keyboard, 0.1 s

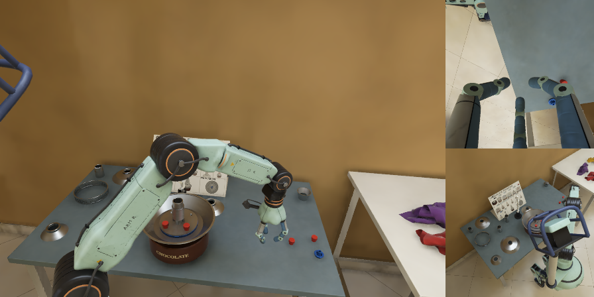R 191 722 713, 1 100 -1, 75 0 66, 38, tips 0 -27 146, 23 13 146, -23 14 147. Base. Camera 913, 2 47 88, 100 -4 0

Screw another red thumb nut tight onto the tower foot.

> f9 w1
